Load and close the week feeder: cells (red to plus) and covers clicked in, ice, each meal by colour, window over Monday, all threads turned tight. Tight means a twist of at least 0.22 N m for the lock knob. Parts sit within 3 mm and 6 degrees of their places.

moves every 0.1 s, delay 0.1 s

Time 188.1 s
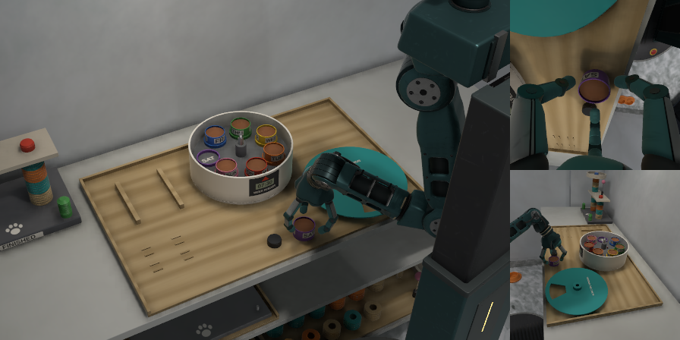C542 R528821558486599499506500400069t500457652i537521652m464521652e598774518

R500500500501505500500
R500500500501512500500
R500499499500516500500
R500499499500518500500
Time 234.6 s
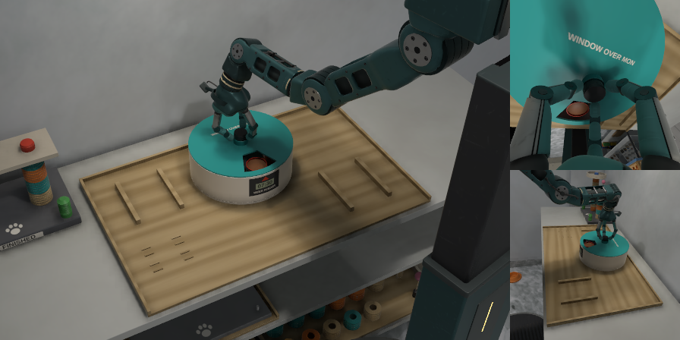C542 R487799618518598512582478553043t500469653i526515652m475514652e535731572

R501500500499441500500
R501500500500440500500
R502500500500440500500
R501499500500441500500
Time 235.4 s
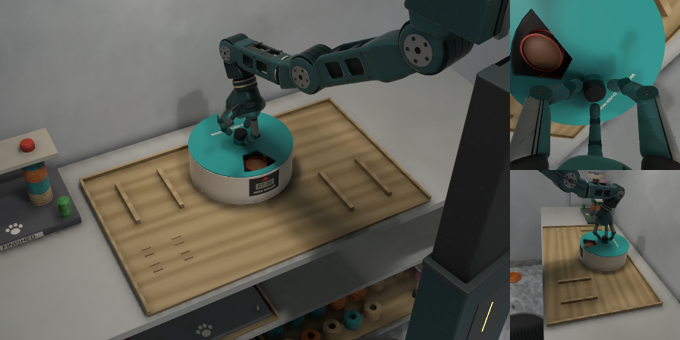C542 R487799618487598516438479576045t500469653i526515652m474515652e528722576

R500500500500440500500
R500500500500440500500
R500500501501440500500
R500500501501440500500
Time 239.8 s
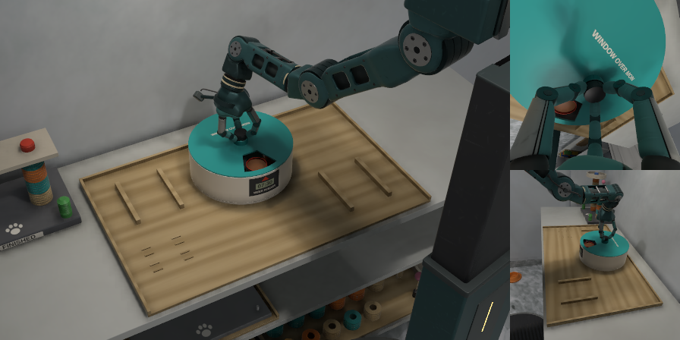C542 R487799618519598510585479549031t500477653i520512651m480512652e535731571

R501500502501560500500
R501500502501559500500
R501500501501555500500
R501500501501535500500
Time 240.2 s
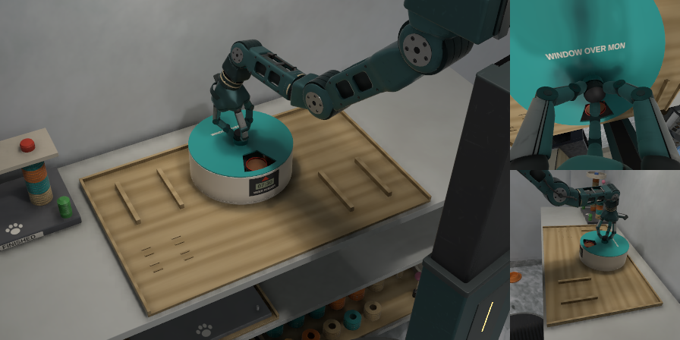C542 R487799618521598494594479475031t500477653i520511651m479512652e536734569

R500500500500513500500
R500500500500502500500
hold
Rt500510496i490494496m511493495
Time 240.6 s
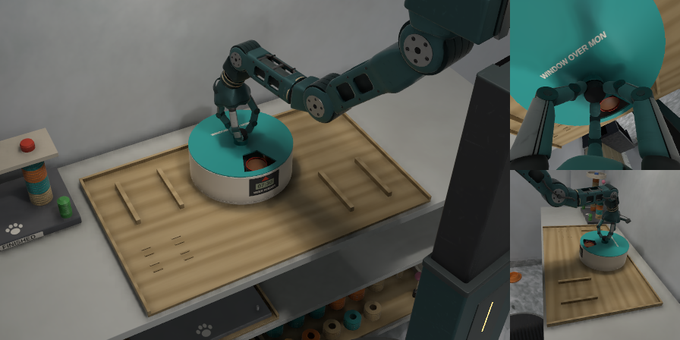C542 R487799618517598488582479447031t500477653i520512651m479512652e537735568

R500500500500498500500t500503499i497498499m504498499
R500500500500493500500t500499500i501500500m499500500
R500500499500475500500t500499500
R500500498500456499500t500498500i501501500m499501500
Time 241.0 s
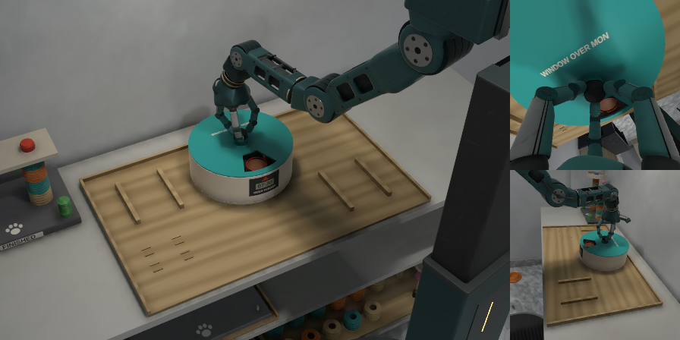C542 R487799618518598490587479455034t500475653i521512652m478513653e537735568

R500500498500446500500t500498500i502501500m498501500
R501500498500443500500t500495500i505503500m495503500
R501500499500442500500t500495499i505503500m496502500
R500500500499442500500t500497499i503502500
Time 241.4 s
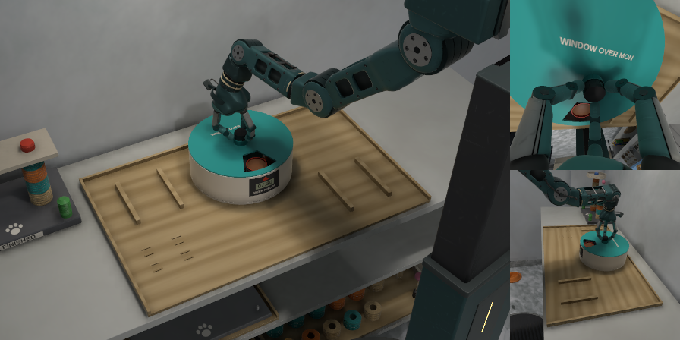C542 R487799618520598509589478541043t500470653i525515652m474515652e536732571

R500500500499442500500
R501500500500442500500
R501500500500442500500
R501499500499442500500
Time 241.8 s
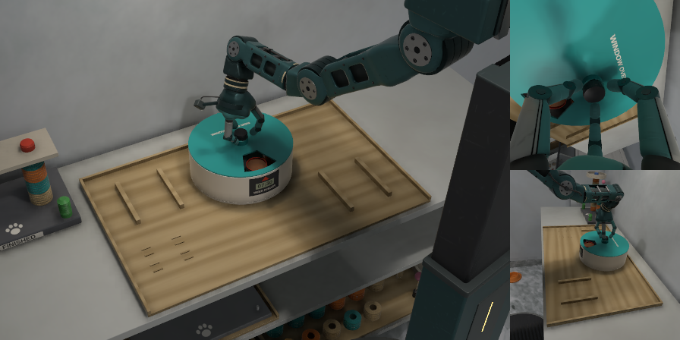C542 R487799618506598521526479594045t500469652i526515652m474515653e532726575

R501499500499442500500
R501500500500442500500
R501500500500442500500
R501499500500442500500
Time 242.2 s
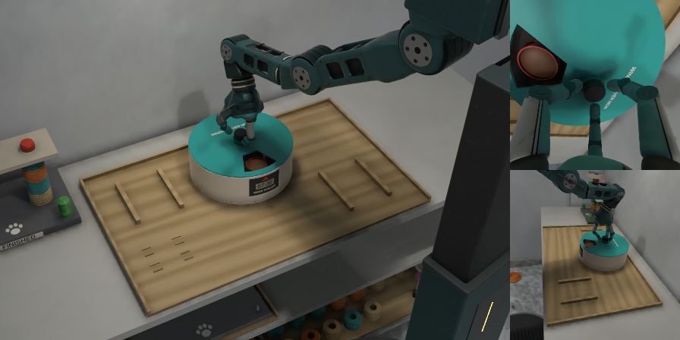C542 R487799618488598517444479580045t500469652i526515652m474515653e528722576

R501499501500442500500
R501500501500442500500
R500500501500442500500
R499500500500446499500
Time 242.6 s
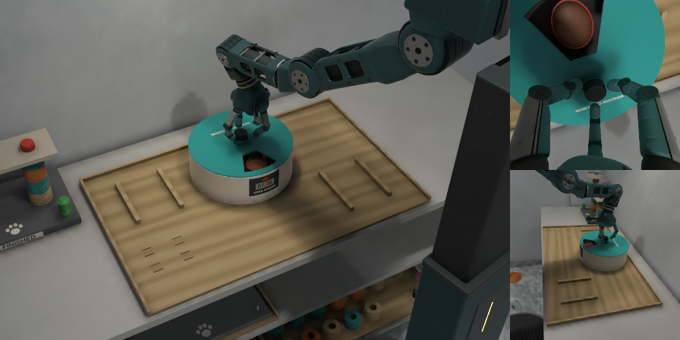C542 R487799618479598504404479520045t500469652i526515652m474515653e528723574

R500500500500466499500
hold
hold
R500501499500500500500
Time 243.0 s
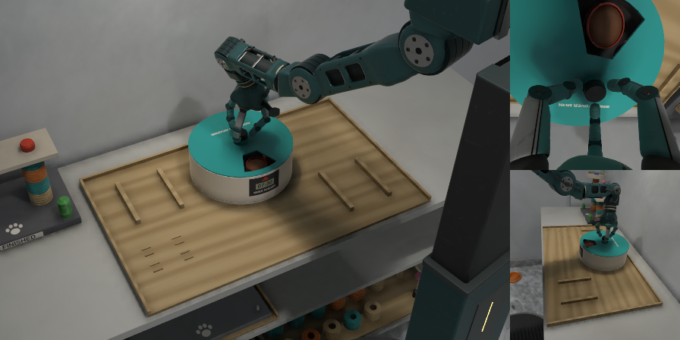C542 R487799618480598495404479480045t500469652i526515652m474515653e529725572

hold
R500500500t500502500i499499500m503499500
R500500500501501500500t500504500i497498500m504497500
hold
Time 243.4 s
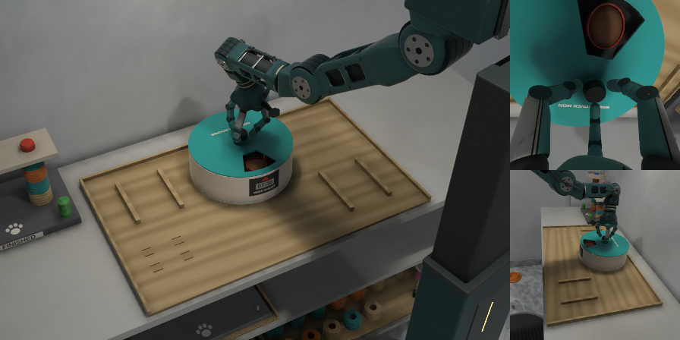C542 R487799618480598495404479479043t500470652i526515652m475515653e529726572

R500500500500502500500t500504501i497498501m505497500
R499500500500506500500t500504501i497498501m505497500
R499500499500524501500t500505500i496498500
R500500498500543501500t500501499i499499499m501499499
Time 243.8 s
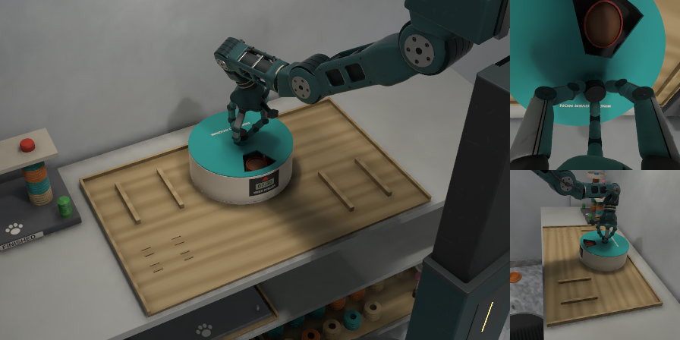C542 R487799618479598500402479496034t500475653i522513653m479512653e528725573

R500500498500554500500t500506497i494497497m506496497
R499500498499558500500t500511496i489493495m512493494
R499500499499558500500t500514495i485491493m516491492
R499500499500558500500i486492494
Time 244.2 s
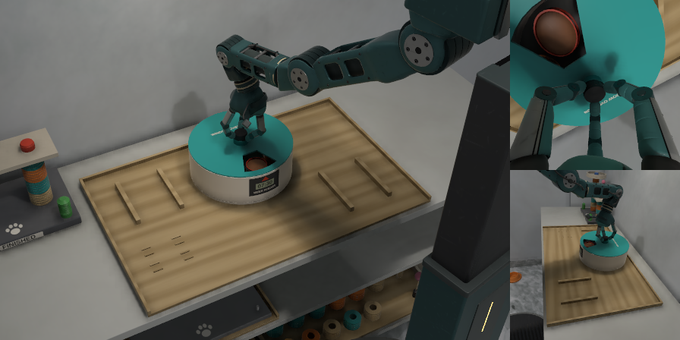C542 R487799618484598514424479562031t500476652i521512652m480511652e528722575

R498500499500558501500
R498500500500558501500
R498500500500558501500
R498500501500558500500
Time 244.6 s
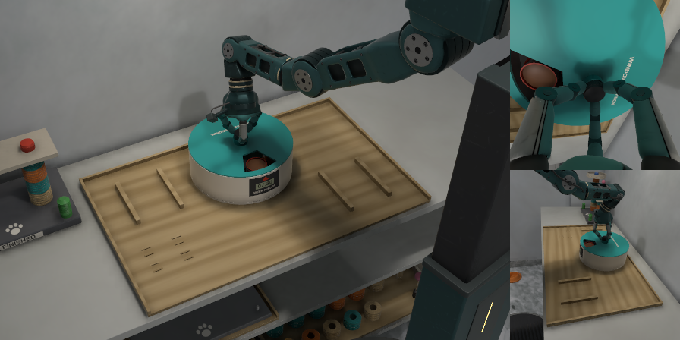C542 R487799618502598521510478597031t500476653i520512652m480511652e531725575

R498500501500558501500
R498500501500559501500
R499500502500558501500
R499500502500558500500
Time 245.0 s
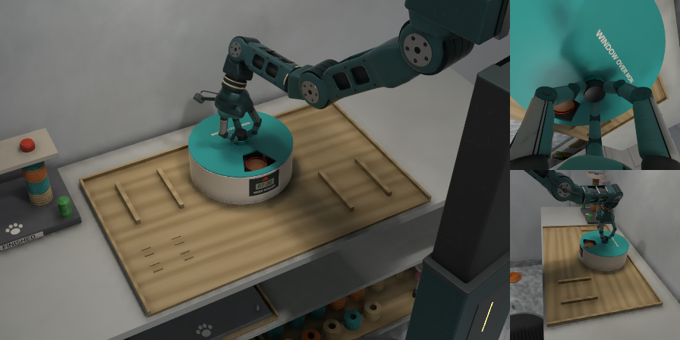C542 R487799618517598512581479555031t500476653i520512652m480511652e535731572

R499500502500558500500t500511495i490494495m512491494
R499500502501558500500t500512495i488493494m514491493
R500500503501558500500t500513495i487492494m515490493
R501500502501555501500t500512495m514490493
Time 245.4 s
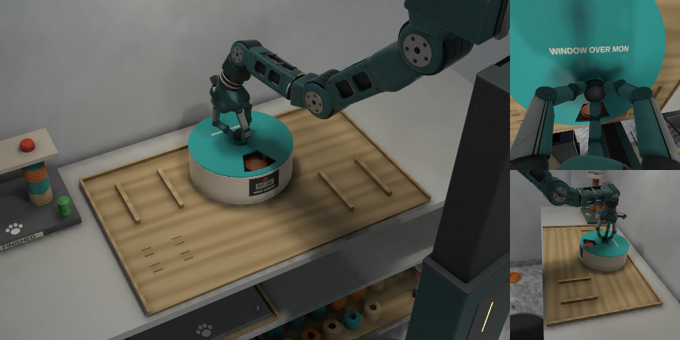C542 R487799618521598497596478485030t500476652i521512652m480511652e536734569

R500500502501535501500m514490493
Rm514490493
Rm515490492
Rm515490492
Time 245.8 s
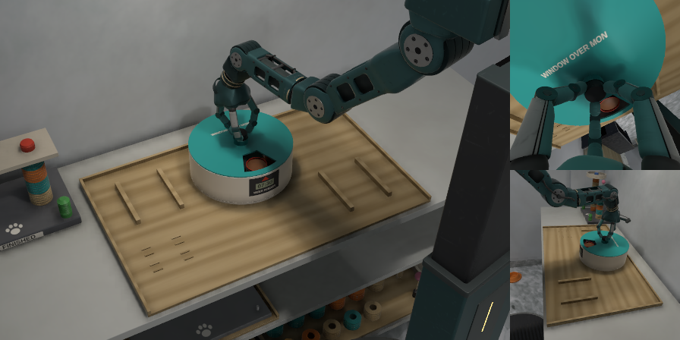C542 R487799618517598489583480447031t500477652i521512652m480512652e537735568

Rt500509496i490494495m511492494
R501501500500499500500t500503499i496498499m504497499
R501501500500495500500t500499500i501500500m499500500
R501501499501481502500t500498500i501501500
R501501499502466504500t500498500i502501500m499500500
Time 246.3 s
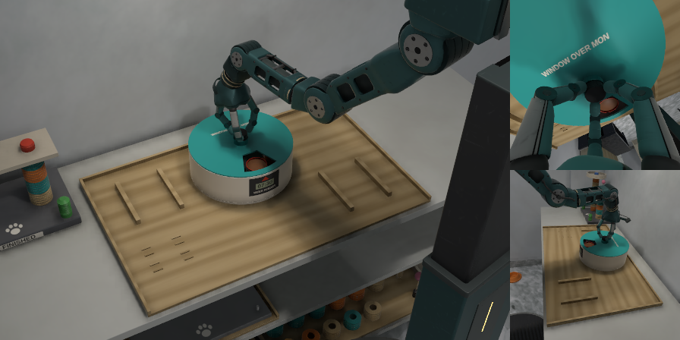C542 R487799618517598491586480453034t500476652i521512652m478513653e537735568

R502501499501457506500t500498500i502501500m499501500
R501501499500454507500t500495500i505503500m495503500
R501501499499453507500i504502500m495503499
R501500500498454507500
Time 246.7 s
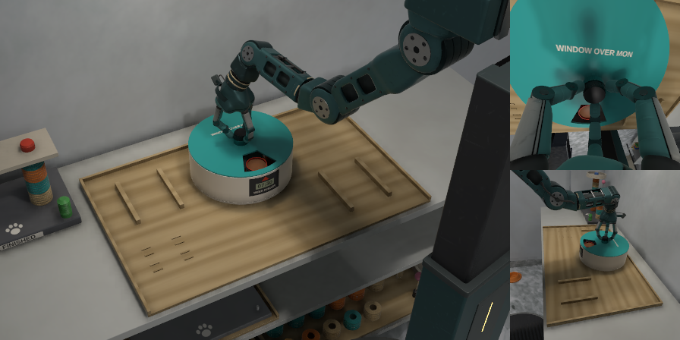C542 R487799618509600502597490523043t500471652i526515652m474515653e540736570

R501500501497454507500m499501500
R500500501496457506500
R500499500497473503500
R500499500
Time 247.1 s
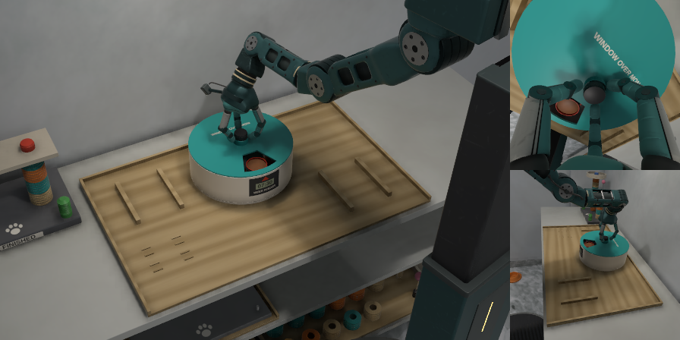C542 R487799618500600501571499571045t500470652i526515652m473516653e538729577

R500500500500499500500
R500500500500500500500
hold
hold
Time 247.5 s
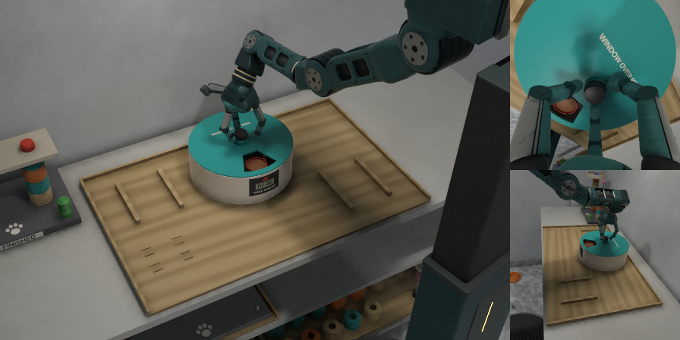C542 R487799618500600500568500573045t500470652i526515652m473516653e537726579

hold
R500500500
Rt500505500i496498500m505497500
hold
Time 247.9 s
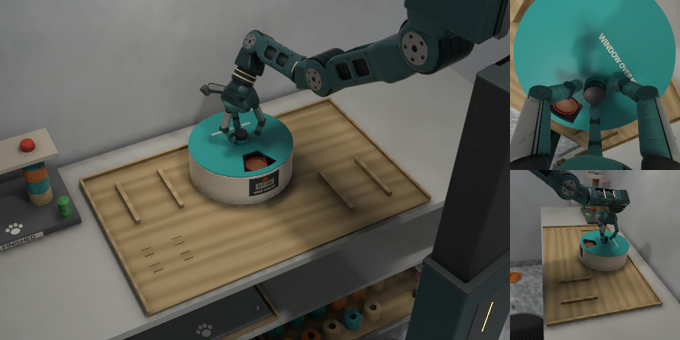C542 R487799618500600500568500573044t500471652i526515652m474515653e537726579

R500500500500501500500i496498500m505497500
R500500501t500505500i496498500m505497500
R500500501500503500500i496498500m505497500
R500500500500505500500t500499500i496498500m501500500
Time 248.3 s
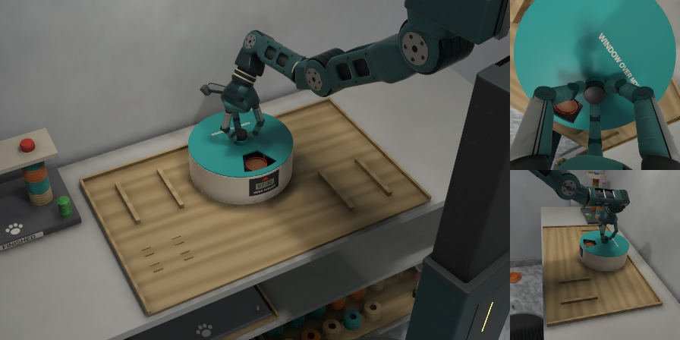C542 R487799618500600500570500572033t500475653i521512653m478512653e537726579

R500500500500509500500i498499500
R500500500500514500500t500509497i491495496m511493495
R500500500500518500500t500516494i483490491m520489490
R500500500500519500500i485491492m518490491
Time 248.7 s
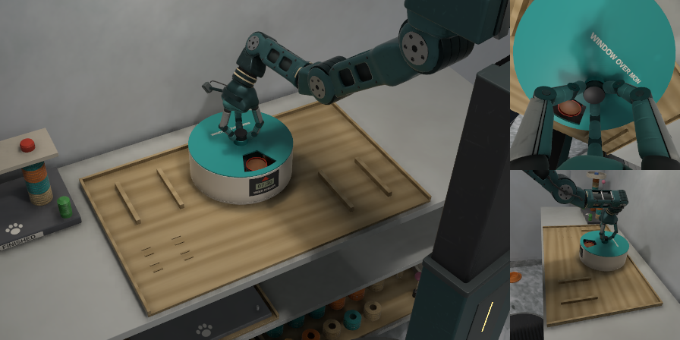C542 R487799618500600500582500557031t500476652i519511652m480512653e540731576

R500499500500520500500t500516494i483490491m520489490
R500499500500520500500t500518492i481489489m522487488
R499500500500517501500t500520491i479488488m524486486
R499499500501512501500t500522489i476486485m526485484
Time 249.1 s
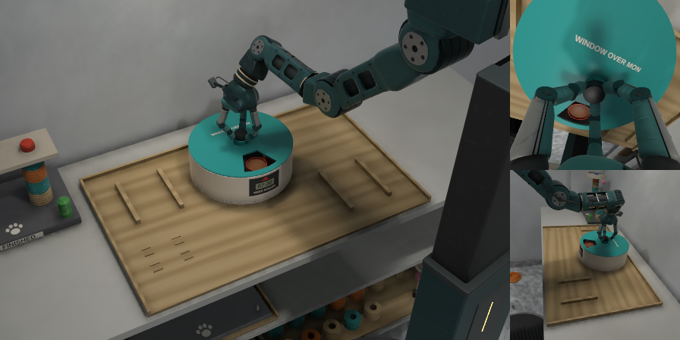C542 R487799618500600499594500533030t500477652i519511652m480512653e543736571

R500499500501509500500t500521490
R499499501500508500500
R500500500500499500500
hold
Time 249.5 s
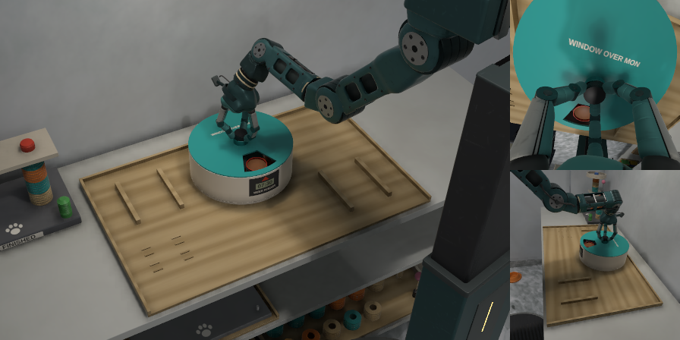C542 R487799618500600500596500528029t500477652i519511652m480511652e543737570

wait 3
Rt500517492i480489489m522488488
Rt500507498i492495497m509495497
Rt500499500i501500500m499500500
Rt500499500
R500500500t500499499i501501499m499501499
Rt500498499i501501499m499501499
Rt500495500i504502500m495503500
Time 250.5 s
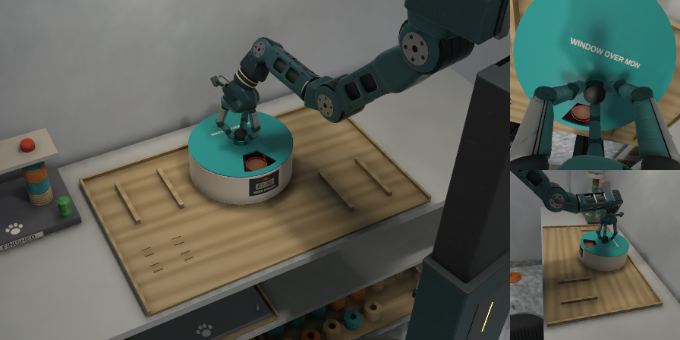C542 R487799618500600500596500529034t500475653i521512652m478513653e543737570

Rt500489500i509505500m490506500
Rt500486500i513508501m487507500
Rt500484500i516509501m486508500
Rt500483500i516509500m485509500
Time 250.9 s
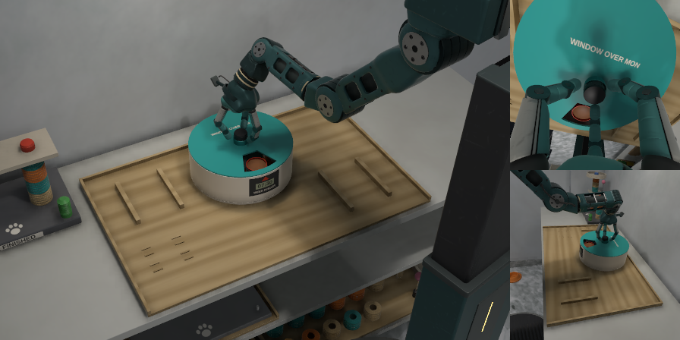C542 R487799618500600500596500529059t500462652i531518652m467519653e543737570

Rt500486500i514508500m487508500
Rt500491500
hold
hold
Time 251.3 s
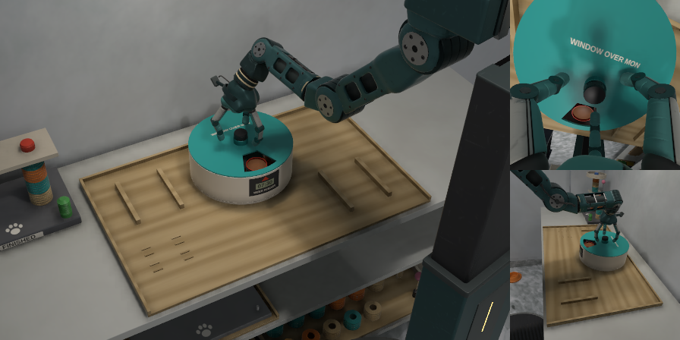C542 R487799618500600500596500529092t500446652i547527653m453527653e543737570

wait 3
R500499500
R500494500
R501487499
R503478497
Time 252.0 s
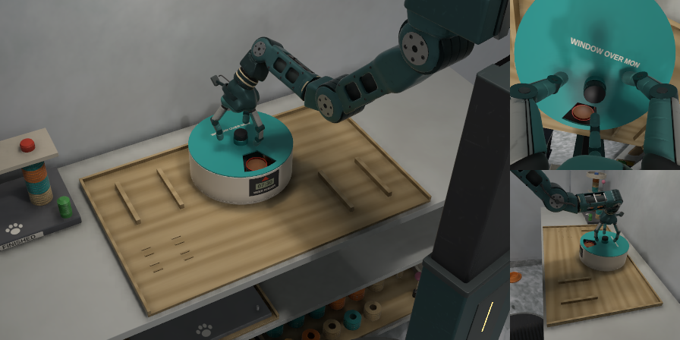C542 R487797618500600500596500529094t500445652i547527653m453527653e544737570

R507470493
R515469484
R524473475
R530477470
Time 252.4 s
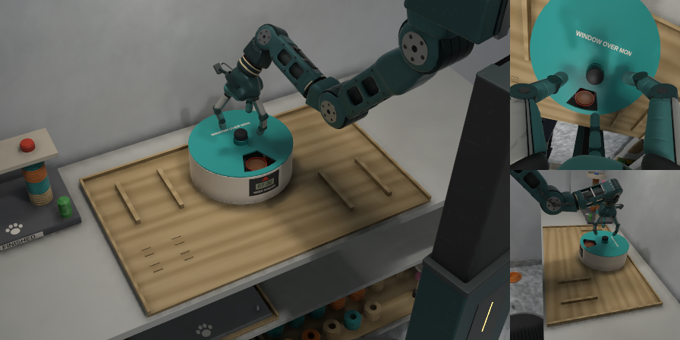C542 R492785613500600500596500529094t500445652i547527653m453527653e548743564

R531478468
R529479469
R527480472
R521485479
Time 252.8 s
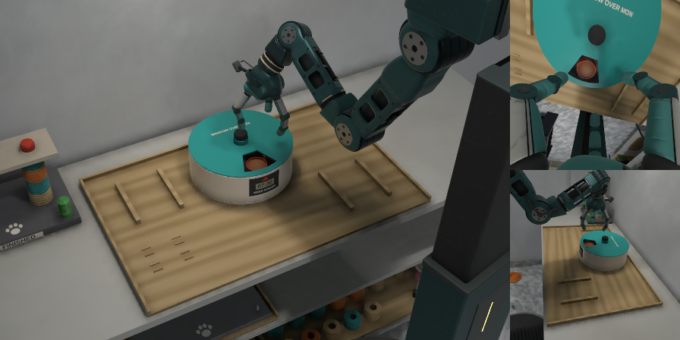C542 R503777601499600501596501529094t500445652i547527653m453527653e554748557

R513491486
R506496493
hold
hold
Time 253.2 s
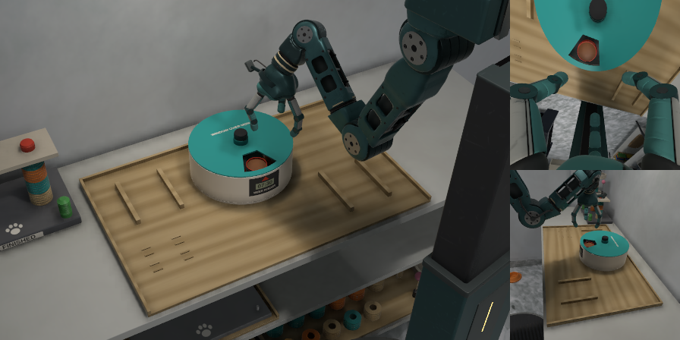C542 R510772594500600500596500529094t500445652i547527653m453527653e558751554

hold
hold
hold
hold
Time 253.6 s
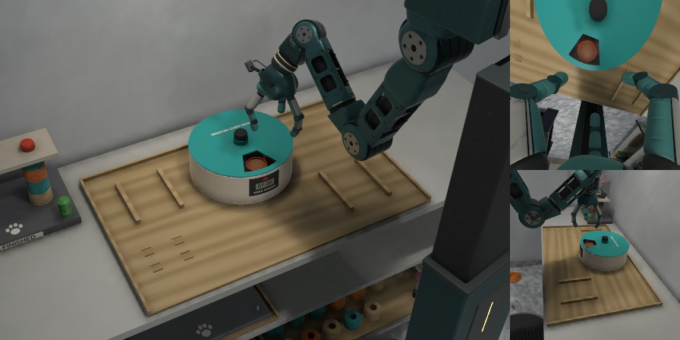C542 R510772594500600500596500529094t500445652i547527653m453527653e557751554

hold
hold
hold
hold
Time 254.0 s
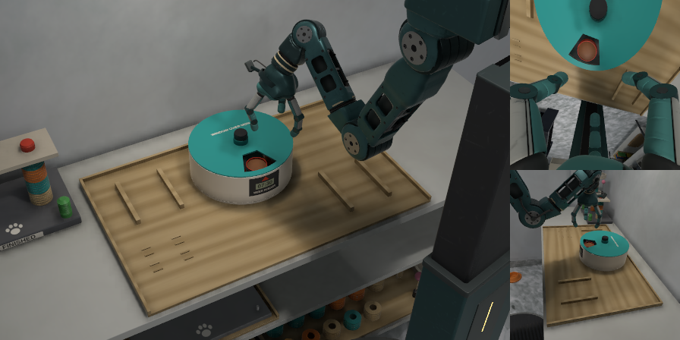C542 R509772594500600500596500529094t500445652i547527653m453527653e557750554

hold
hold
hold
hold
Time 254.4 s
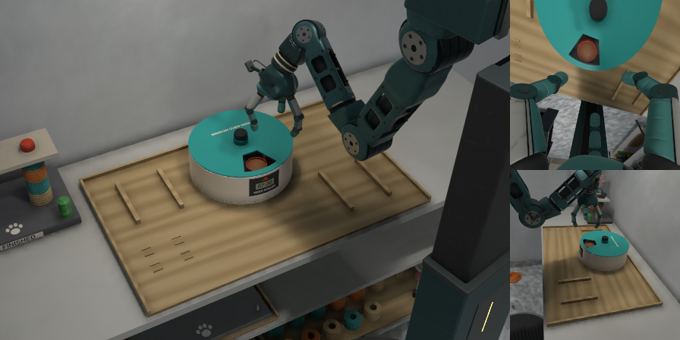C542 R509772594500600500596500529094t500445652i547527653m453527653e557750554

done
